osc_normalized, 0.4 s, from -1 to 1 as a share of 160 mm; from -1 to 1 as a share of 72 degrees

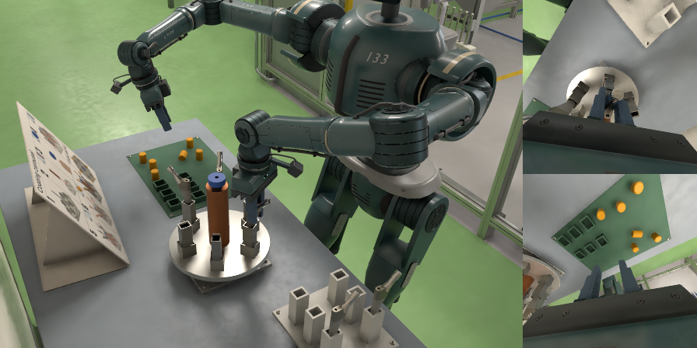R 387 -404 183, -26 14 -96, -45 -89 -1, 32. L 416 36 169, 0 1 -100, 92 40 1, 16. Base. Camera 945 751 895, -50 -65 -57, -80 60 1

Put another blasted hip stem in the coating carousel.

[0.000, 0.000, 0.000, 0.000, 0.000, 0.000, 0.41, -0.003, 0.001, -0.030, 0.000, 0.000, 0.000, 1.00, 0.000, 0.000, 0.000]
